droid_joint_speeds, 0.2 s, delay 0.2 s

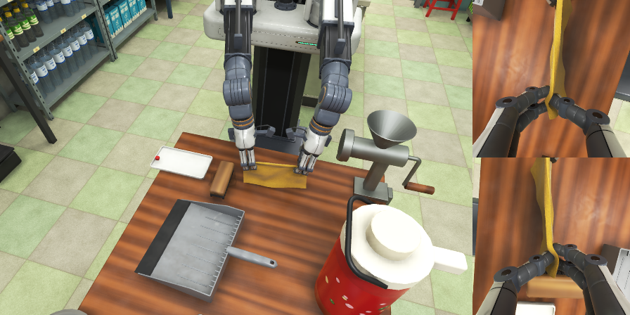R joints -16 82 183 10 -75 2, 641 39 827, 7 20 -98, 98 18 10, 0, tips 0 -4 142, 12 7 145, -12 8 145. L joints 6 81 120 11 -73 2, 616 183 827, 14 -17 -97, -98 -19 -11, 0, tips 0 5 142, 12 -7 145, -12 -6 145. Torso joints 645. Camera 1243 161 1526, -65 -18 -74, -28 96 1

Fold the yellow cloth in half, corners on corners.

[0.00, 0.05, 0.054, -0.03, 0.17, -0.03, 1.00, 0.000, 0.018, -0.009, 0.000, -0.015, -0.006, 0.000, -0.015, -0.008, 0.01, 0.07, 0.056, -0.01, 0.15, -0.04, 1.00, 0.000, -0.018, -0.009, 0.000, 0.017, -0.007, 0.000, 0.013, -0.005, 0.000]
